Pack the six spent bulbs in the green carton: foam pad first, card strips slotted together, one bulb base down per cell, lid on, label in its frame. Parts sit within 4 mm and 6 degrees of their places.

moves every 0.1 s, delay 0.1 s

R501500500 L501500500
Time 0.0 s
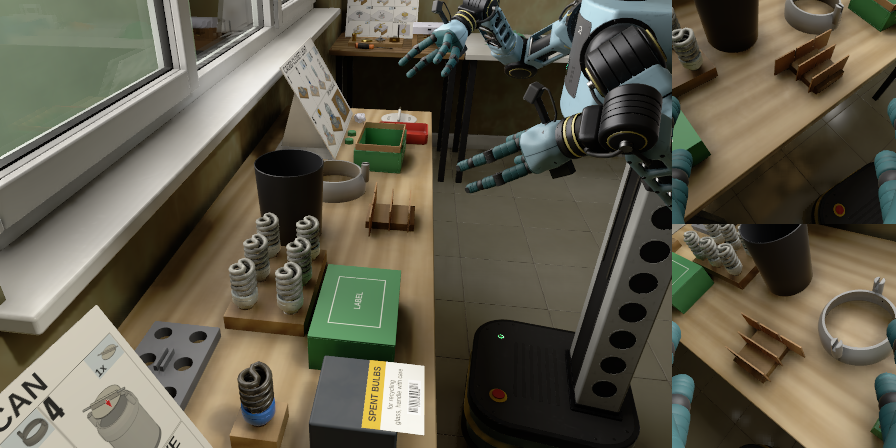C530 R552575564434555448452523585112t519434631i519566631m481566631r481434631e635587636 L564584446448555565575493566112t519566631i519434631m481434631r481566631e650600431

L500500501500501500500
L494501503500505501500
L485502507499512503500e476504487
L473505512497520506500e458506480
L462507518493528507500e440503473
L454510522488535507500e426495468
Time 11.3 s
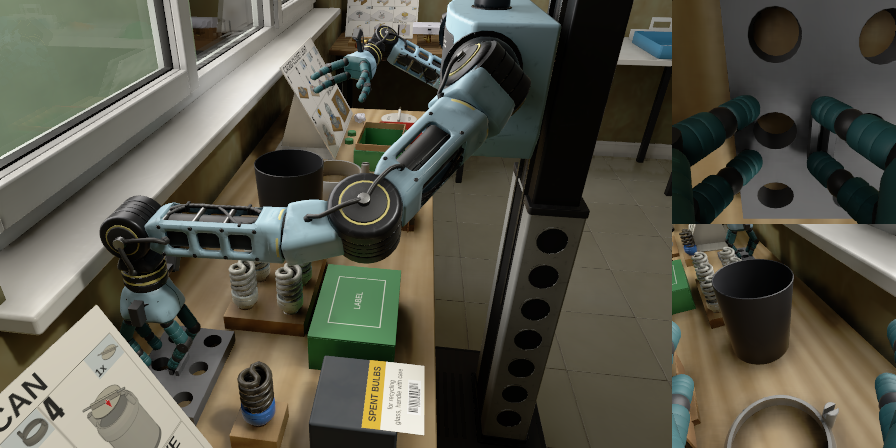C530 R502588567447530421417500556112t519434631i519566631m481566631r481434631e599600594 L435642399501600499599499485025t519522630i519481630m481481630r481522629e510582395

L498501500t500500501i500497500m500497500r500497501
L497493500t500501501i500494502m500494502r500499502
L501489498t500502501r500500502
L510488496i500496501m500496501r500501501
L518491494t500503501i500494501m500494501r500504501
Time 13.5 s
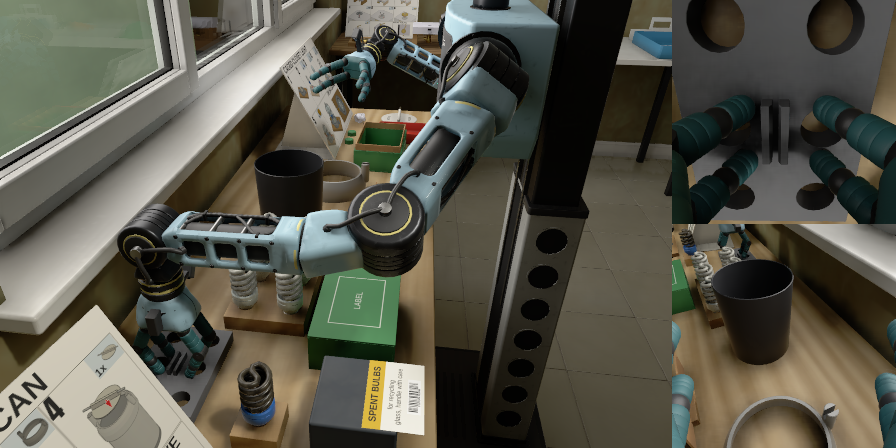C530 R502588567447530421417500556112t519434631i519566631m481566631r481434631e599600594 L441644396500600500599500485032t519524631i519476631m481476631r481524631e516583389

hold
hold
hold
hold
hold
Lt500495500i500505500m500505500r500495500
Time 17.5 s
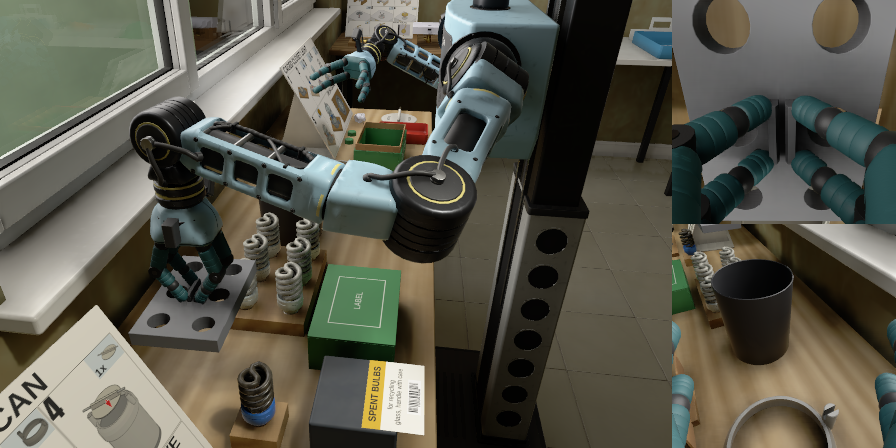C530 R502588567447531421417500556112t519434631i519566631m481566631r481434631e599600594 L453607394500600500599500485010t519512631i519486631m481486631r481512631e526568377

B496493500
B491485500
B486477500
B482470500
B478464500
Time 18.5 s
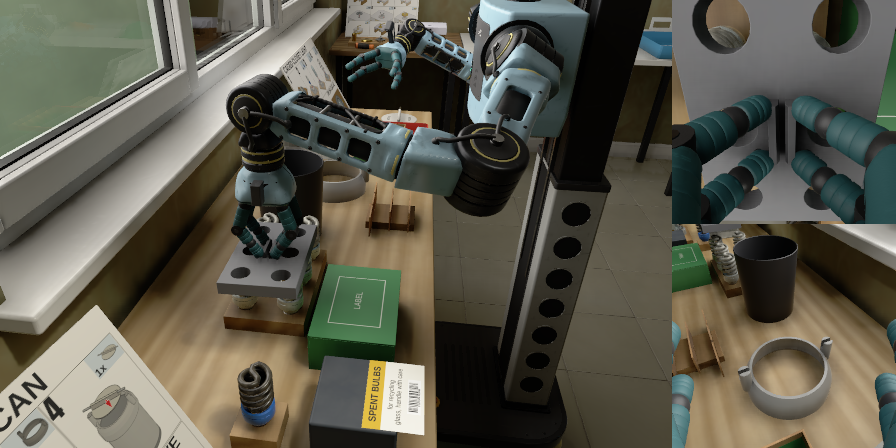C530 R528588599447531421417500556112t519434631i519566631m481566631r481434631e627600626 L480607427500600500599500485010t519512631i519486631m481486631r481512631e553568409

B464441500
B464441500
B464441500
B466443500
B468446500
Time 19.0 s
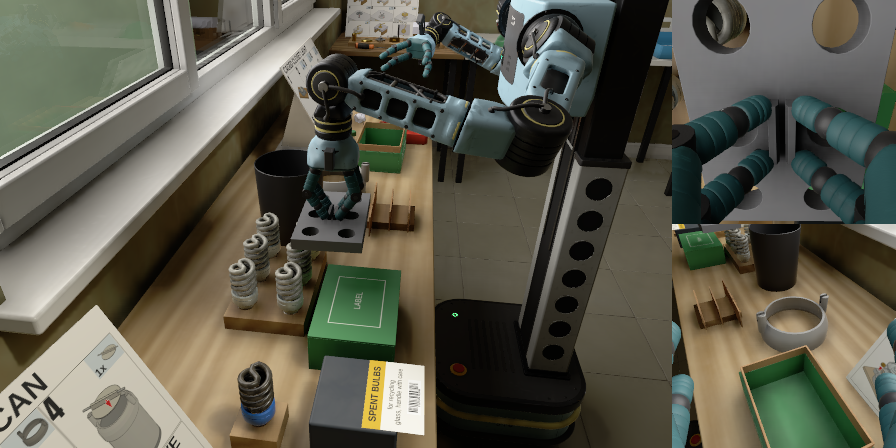C530 R550588625447531421417500556112t519434631i519566631m481566631r481434631e646600649 L502607453500600500599500485010t519512631i519486631m481486631r481512631e572568433

Lt500487494i500523488 B470450500
B472455500
B476461500
B480467500
B484474500
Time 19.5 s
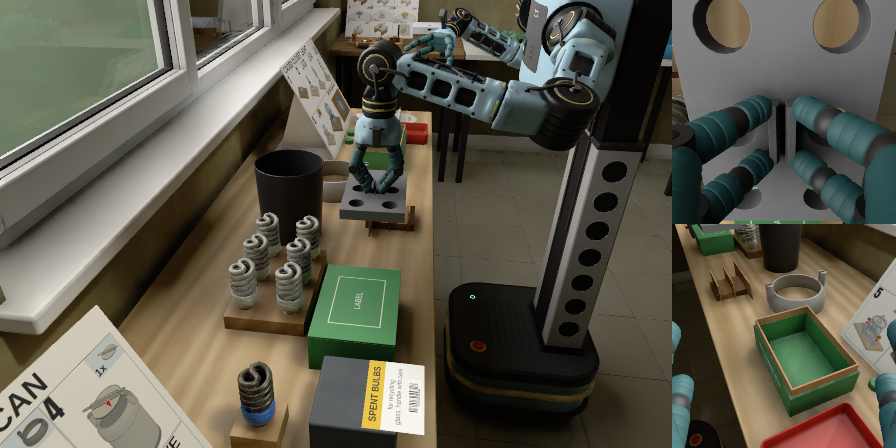C530 R569588648447530421417500556112t519434631i519566631m481566631r481434631e665600673 L521607475500600500599500485010t519512631i519486631m481486631r481512631e592568456

B489481500
B494489500
hold
hold
hold
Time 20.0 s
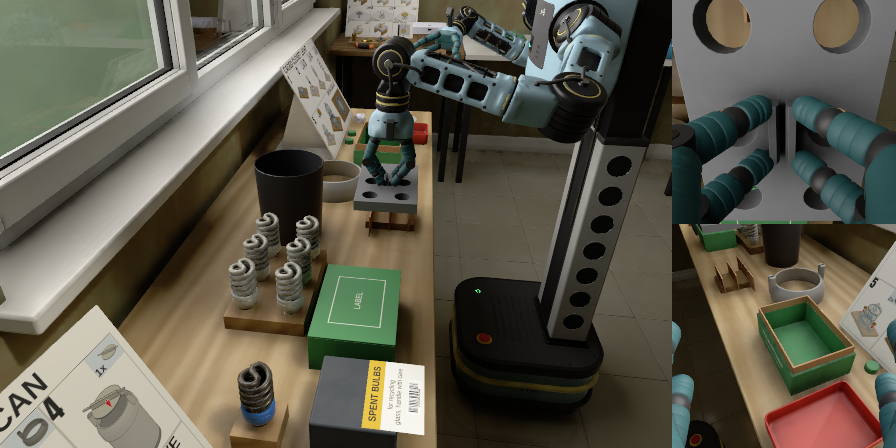C530 R574588654447530421417500556112t519434631i519566631m481566631r481434631e672600681 L526607482500600500599500485010t519512631i519486631m481486631r481512631e598568464

hold
hold
hold
hold
hold
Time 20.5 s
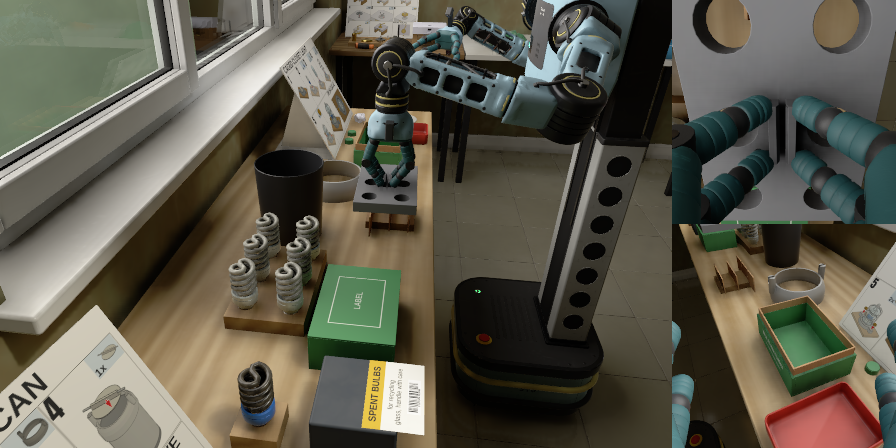C530 R574588654447530421417500556112t519434631i519566631m481566631r481434631e672600681 L526607481500600500599500485010t519512631i519486631m481486631r481512631e598568464

L502499512503500500500
L503499527507500499500
L504499545511500498500
L504499558515501498500e490509508
L504499565517501497500e489509509
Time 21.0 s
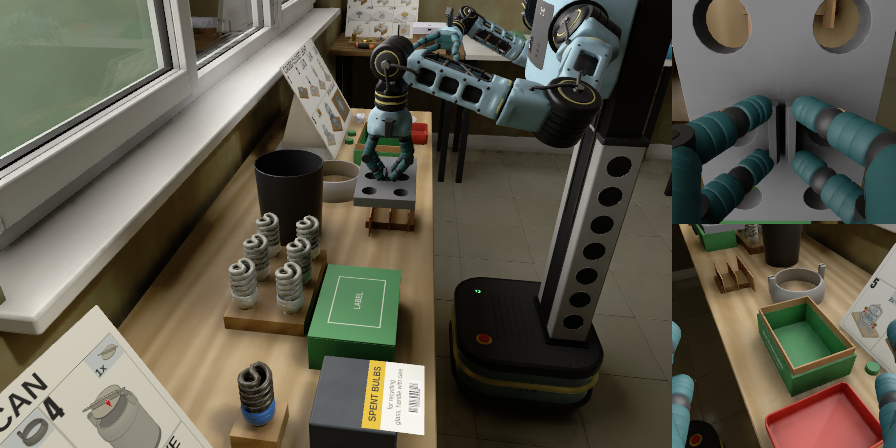C530 R574588654447531421417500556112t519434631i519566631m481566631r481434631e672600681 L526607491502600508599500485010t519512631i519486631m481486631r481512631e597570465

L505499568518501497500e488513512
L506499569519501497500
L506500569519501497500
L505501569519501497500
L505501570518501497500
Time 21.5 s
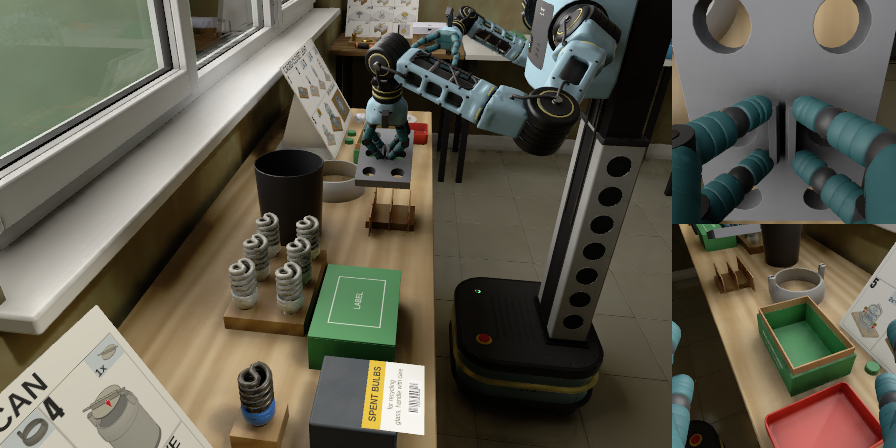C530 R574588654447531421417500556112t519434631i519566631m481566631r481434631e672600681 L528607519506594532599500484010t519512631i519486631m481486631r481512631e592576470

L505501570517500497500
L505501570514500498500
L505501571505500500500
L506501572495501502500
L506501573488501503500
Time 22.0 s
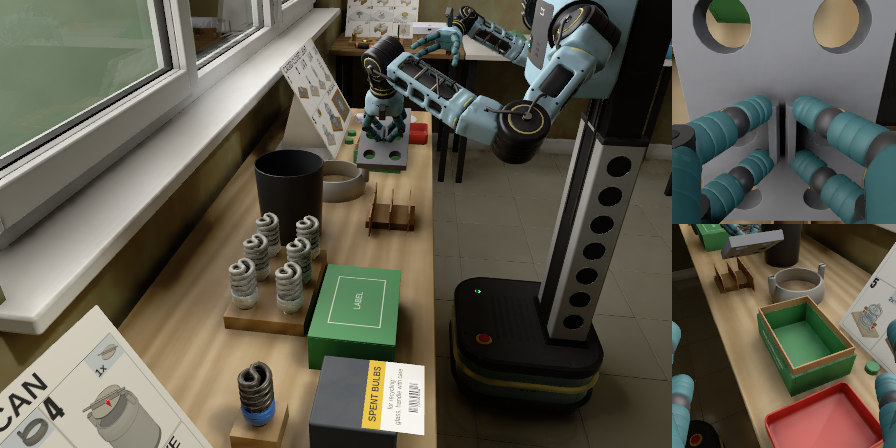C530 R574588654447531421417500556112t519434631i519566631m481566631r481434631e672600681 L529608551509588546598499483010t519512631i519486631m481486631r481512631e583586484

L506502573484501504500
L506505572483501504500
L506509571483500505500
L506513570483500505500
L506517569483500505500
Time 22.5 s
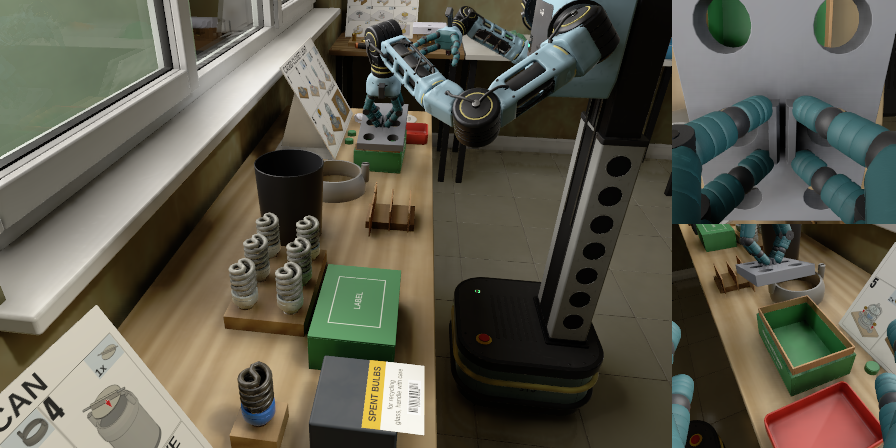C530 R574588654447531421417500556112t519434631i519566631m481566631r481434631e672600681 L531611578506596526598499482010t519512631i519486631m481486631r481512631e571586503

L505520568483501505500
L505521565484501505500
L505518554487501504500
L504514541490500504500
L503508524
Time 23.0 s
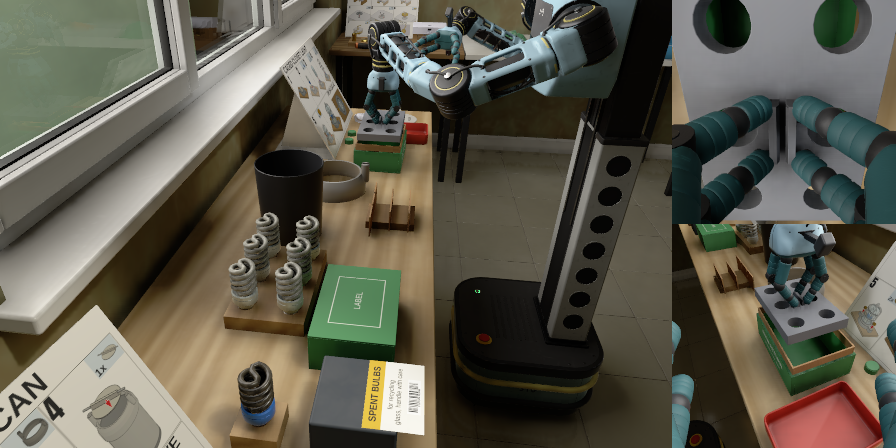C530 R574588654447530421417500556112t519434631i519566631m481566631r481434631e672600681 L532620605502600502598499481010t519512631i519486631m481486631r481512631e566580537

hold
hold
hold
hold
hold
L501500499502501502500t500487495r500479489
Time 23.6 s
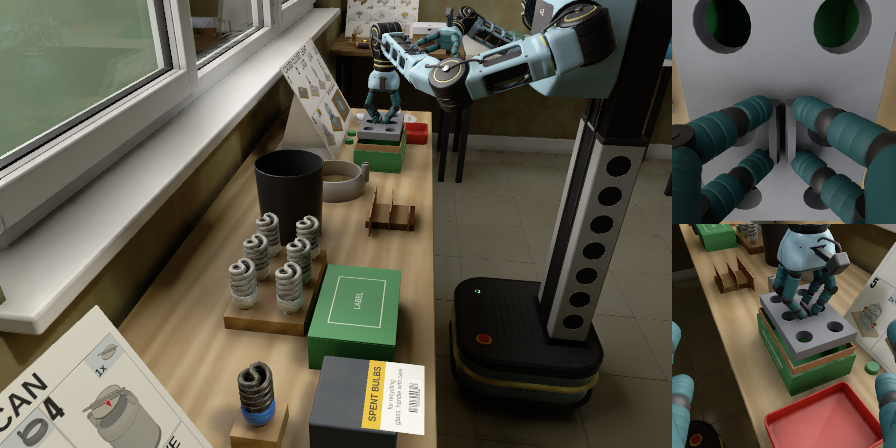C530 R574588654447530421417500556112t519434631i519566631m481566631r481434631e672600681 L533621608500600500598500481010t519512631i519486631m481486631r481512631e566579540

L502501498505501504500
L502503497506501505500
L501505497505501504500
L501506498
L501506498
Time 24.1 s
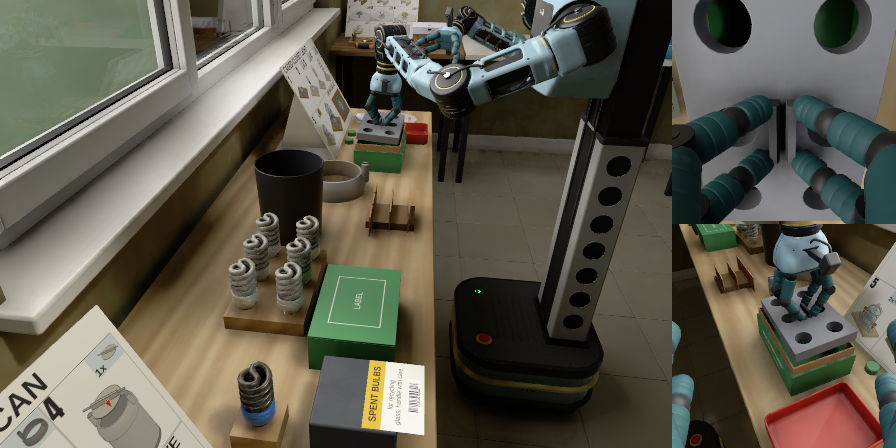C530 R574588654447530421417500556112t519434631i519566631m481566631r481434631e672600681 L533622608495600506598506480010t519512631i519486631m481486631r481512631e566582536

L503504497
L504502495
L503502495499500499500
L501504497497500497500
L500506499496500496500
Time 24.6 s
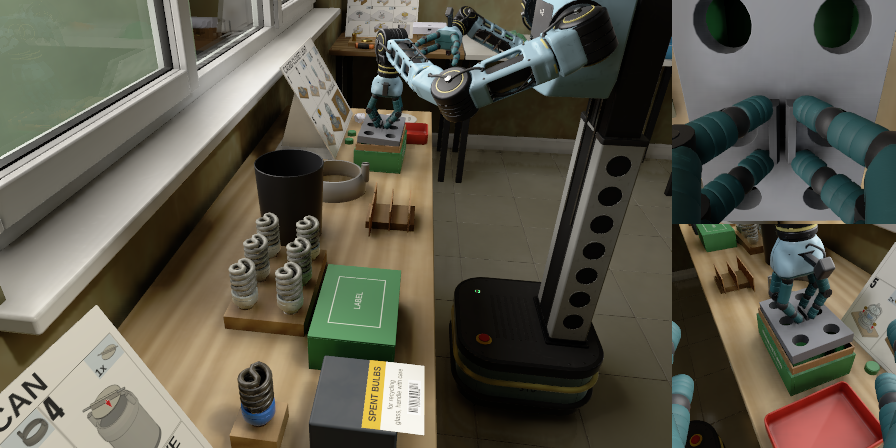C530 R574588654447530421417500556112t519434631i519566631m481566631r481434631e672600681 L534624607496600505598505480010t519512631i519486631m481486631r481512631e567583535

L500506501496500496500
L500506501496500497500
L500506500497500498500
L500505500
L499505500
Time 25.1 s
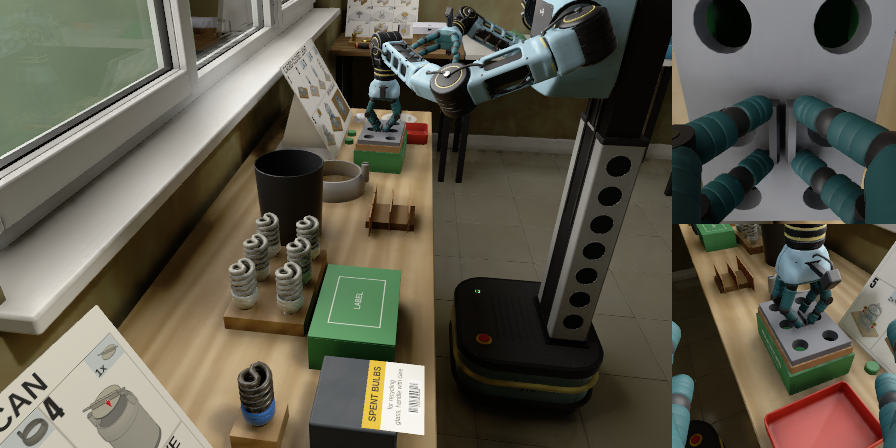C530 R574588654447530421417500556112t519434631i519566631m481566631r481434631e672600681 L533627607500600500598500480010t519512631i519486631m481486631r481512631e567582539

hold
hold
hold
L501508499
L501518499
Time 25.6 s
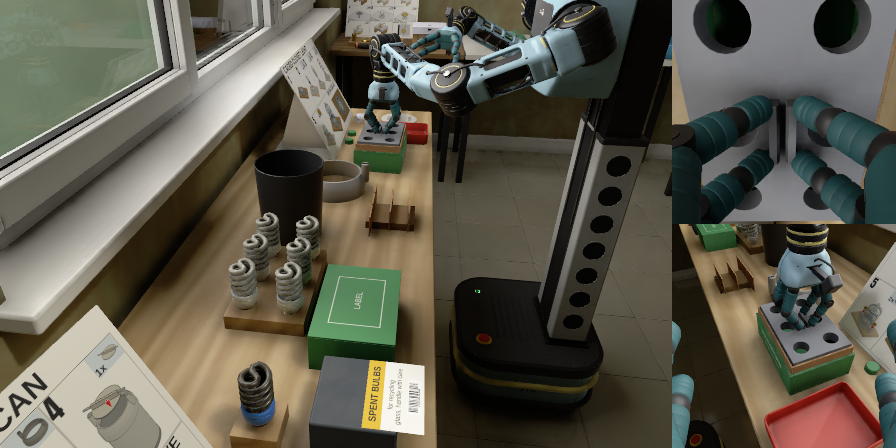C530 R574588654447530421417500556112t519434631i519566631m481566631r481434631e672600681 L533628608500600500598500480010t519512631i519486631m481486631r481512631e567582540

L501526499
L501529499
L501527499e503505502
L501523499
L501518499
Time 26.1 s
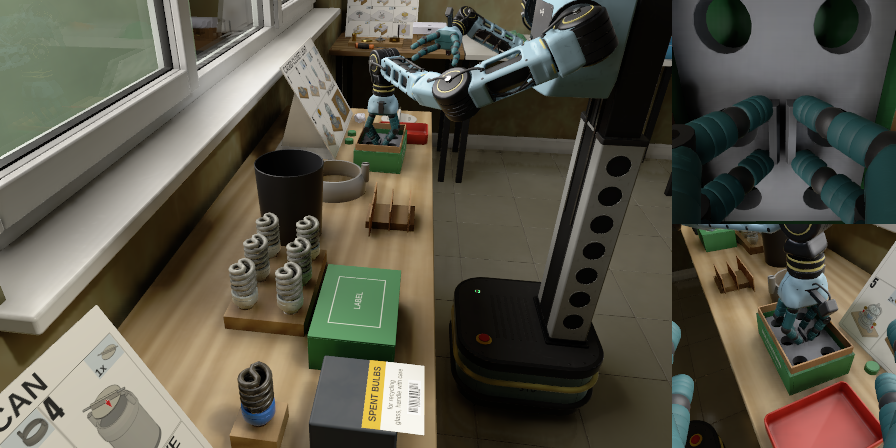C530 R574588654447530421417500556112t519434631i519566631m481566631r481434631e672600681 L533638608501600499598499480010t519512631i519486631m481486631r481512631e569585540

L501513499
L501508499
hold
hold
hold
L501500499500499500500t500493497i500512495m500511495r500489495
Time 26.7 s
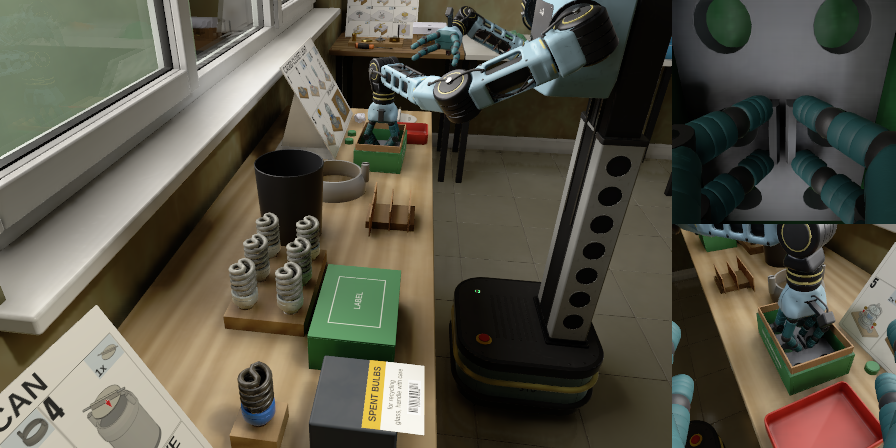C530 R574588654447530421417500556112t519434631i519566631m481566631r481434631e672600680 L533643608500600500598500480010t519512631i519486631m481486631r481512631e570586541

Lt500501500i500501500m500501500r500501500
Lt500502500i500498500m500498500r500502500
L501500499500500500500t500504500i500496500m500496500r500504500
Lt500508500i500492500m500493500r500507500
Lt500509500i500492500m500492500r500507500
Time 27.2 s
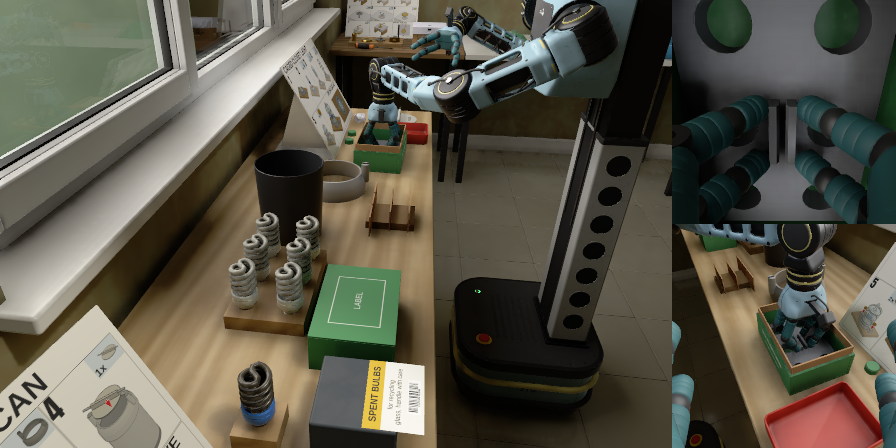C530 R574588654447530421417500556112t519434631i519566631m481566631r481434631e672600680 L533643608501600500598499481016t519515631i519483631m481483631r481516631e570586541

Lt500508500i500491500m500492500r500505500
L500500499t500506500m500493500
Lt500502500i500495500
Lt500498500i500503500m500503500r500496500
Lt500491498i500513497m500513497r500488496
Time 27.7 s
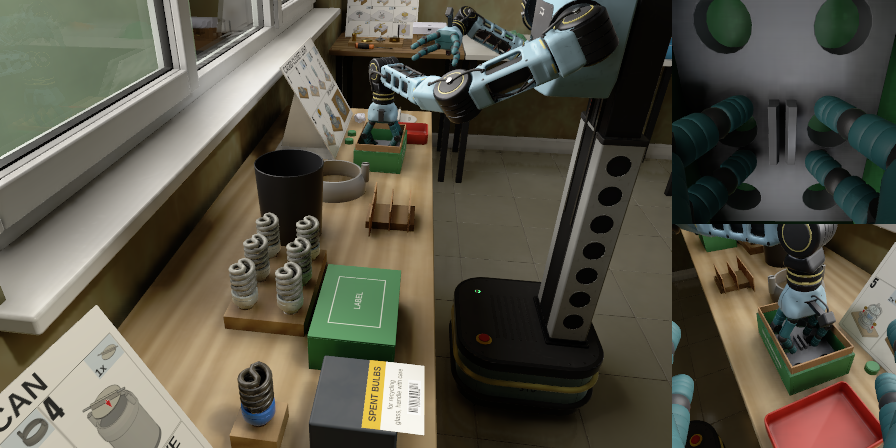C530 R574588654447530421417500556112t519434631i519566631m481566631r481434631e672600681 L533643608501600500598499480034t519525631i519475630m481475631r481521631e570586541

Lt500486496i500522494m500522494r500480493
Lt500486495i500522492m500522492r500481492
Lt500505502i500494503m500494503r500509503
L501497499t500508503i500490503m500491503r500511503
L501486499t500509503i500488503m500490503r500512503
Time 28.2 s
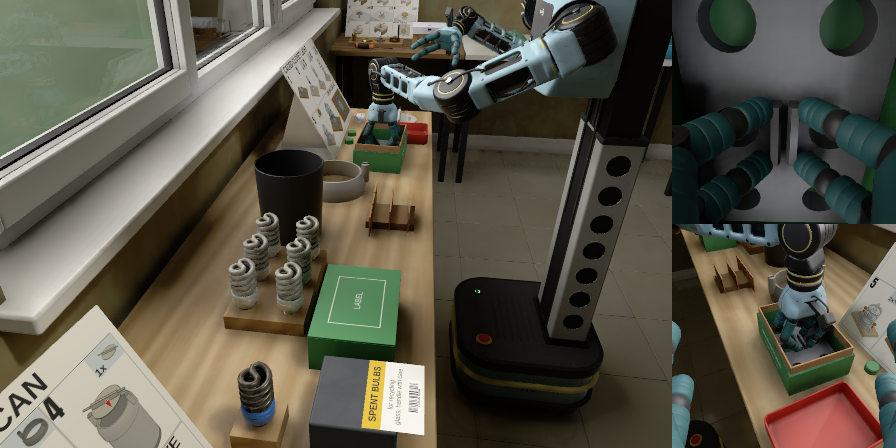C530 R574588654447530421417500556112t519434631i519566631m481566631r481434631e672600681 L533643608501600500598499481016t519517629i519485629m481484630r481515630e570586541

L501473498t500504501i500494501m500494501r500506501
L500457493502500500500t500501500i500499500m500499500r500501500
L499448485504500499500t500499500r500498500
L497451468509500498500
L494460451514499497500t500499500i500501500
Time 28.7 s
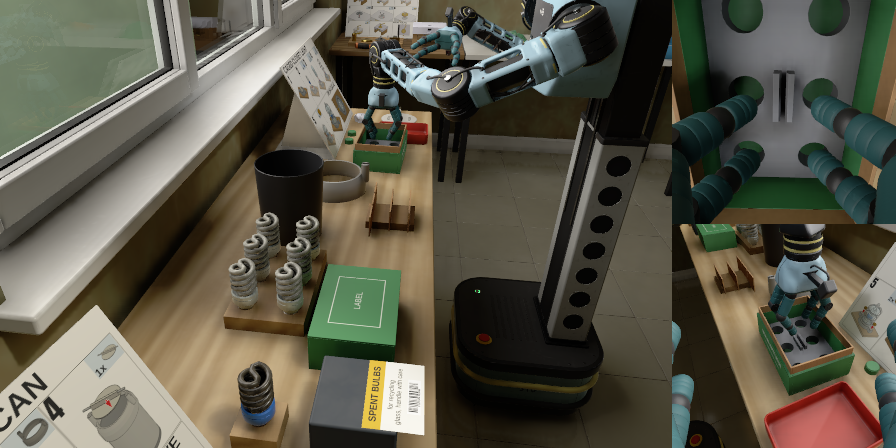C530 R574588654447530421417500556112t519434631i519566631m481566631r481434631e672600680 L533629605501600503598500480029t519522631i519477631m481478631r481523631e568584537

L492471437518499496500
L492479431520499496500e513511422
L492487428521499495500
L492495427521499495500
L492500427519499496500
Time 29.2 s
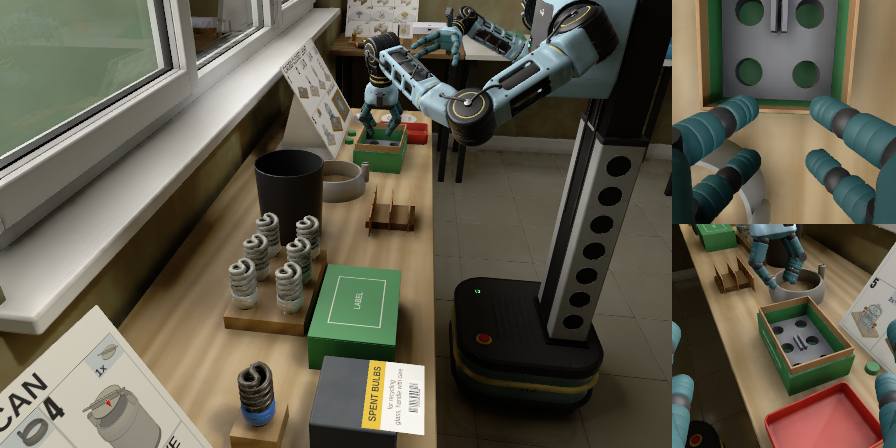C530 R574588654447530421417500556112t519434631i519566631m481566631r481434631e672600681 L530619581505596529598500482028t519522631i519478631m481478631r481522632e570587509

L491503427517499497500
L491504428513499498500
L491504428509499498500
L492505429506499499500
L492505429504499499500
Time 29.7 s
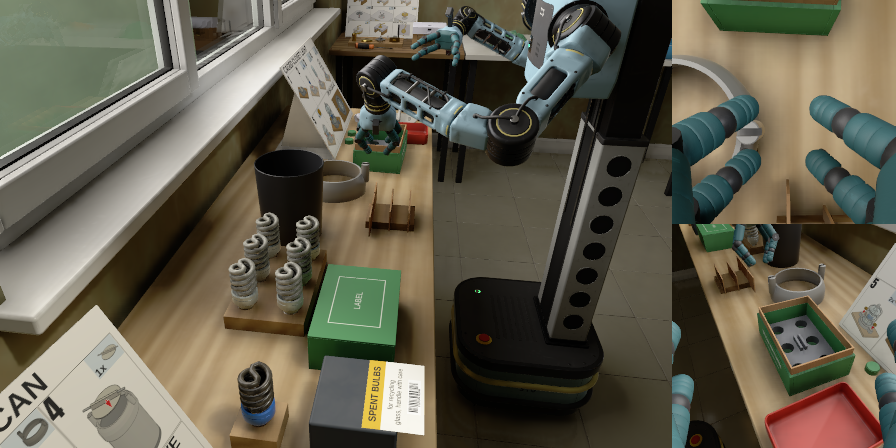C530 R574588654447530421417500556112t519434631i519566631m481566631r481434631e672600681 L526620551508587549599500483028t519522631i519478631m481478631r481522632e583588485

L492507430503499499500
L492509433503499499500
L494509444
L496509458502500500500
L498506475501500500500
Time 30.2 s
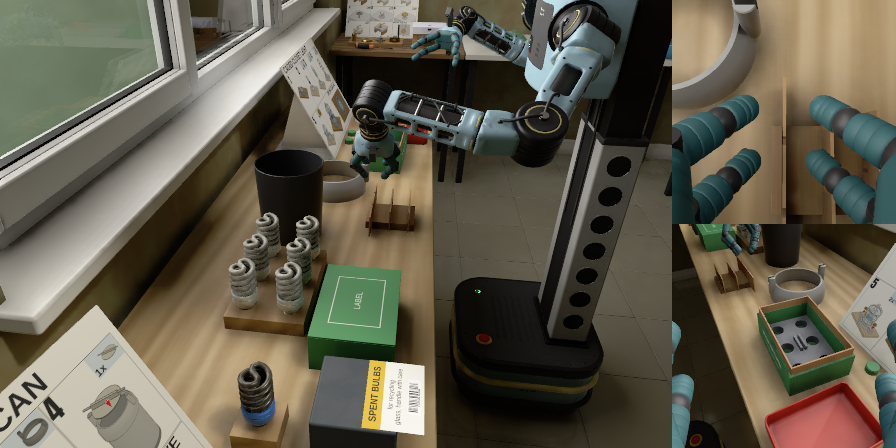C530 R574588654447530421417500556112t519434631i519566631m481566631r481434631e672600681 L523623525508584553599500485028t519522631i519478631m481478631r481522632e591584475

L500503488
hold
hold
hold
L501505499496500501500t500494500i500505500m500506500r500494500
L500510498492500501500
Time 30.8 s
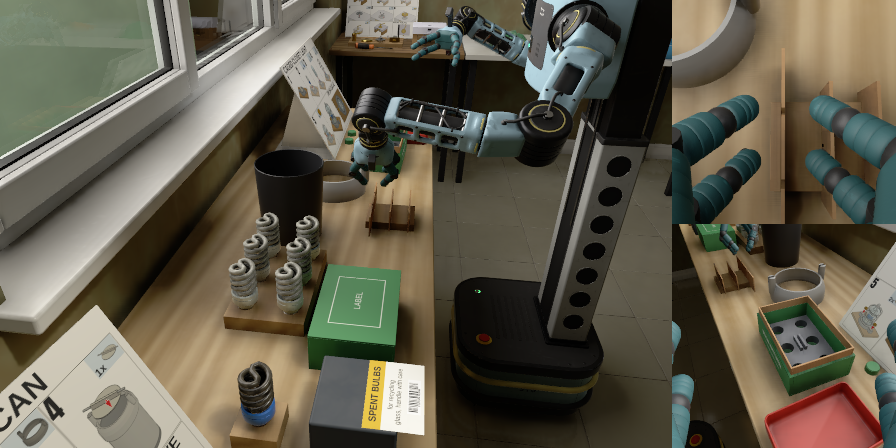C530 R574588654447531421417500556112t519434631i519566631m481566631r481434631e672600681 L522624520508584554599500485027t519522631i519478631m481478631r481522632e592583474

L500518497487499502500i500505500
L500523497484499502500t500497499i500504499m500504499r500495499
L500523497485499503500t500499500i500502500m500502500r500499500
L501521497488500502500m500501500
L501519498
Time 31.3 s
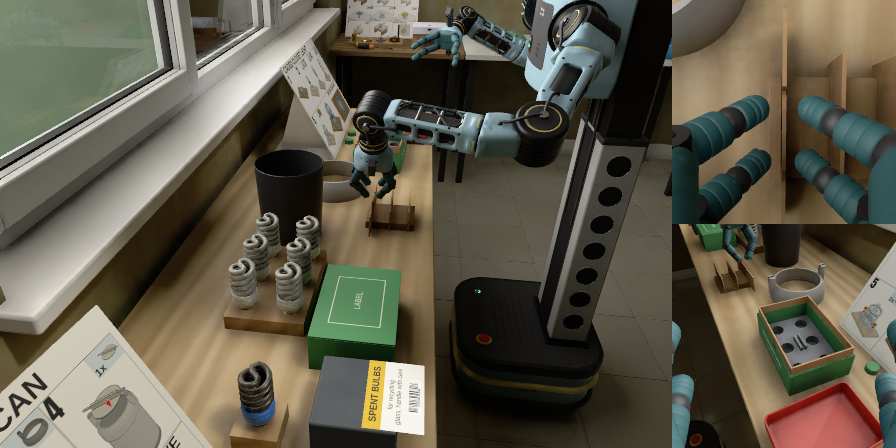C530 R574588654447531421417500556112t519434631i519566631m481566631r481434631e672600681 L522633518506592538599500485015t519515631i519484631m481484631r481515631e592584475

L501518499
L501517500
L501516500
L501511500
hold
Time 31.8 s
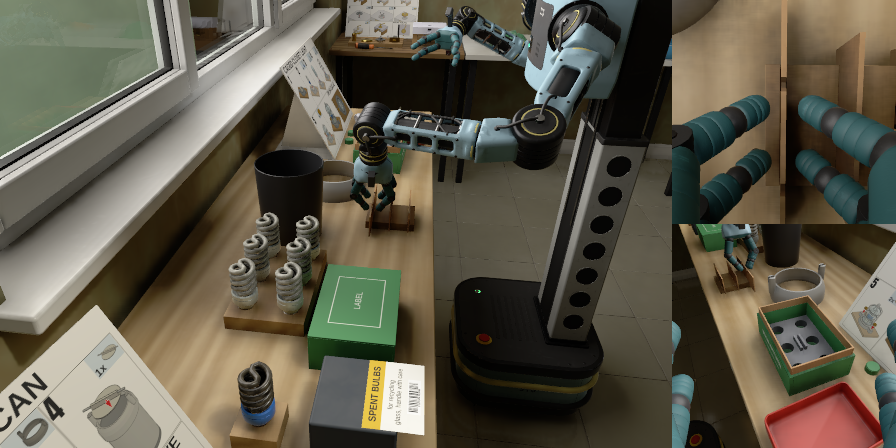C530 R574588654447531421417500556112t519434631i519566631m481566631r481434631e672600681 L522640518506594534599500485015t519516631i519484631m481484631r481515631e592585476

hold
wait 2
Lt500495500i500505500m500505500r500494500
hold
Lt500494500i500505500m500505500r500494500
Lt500494500i500505500m500505500r500494500
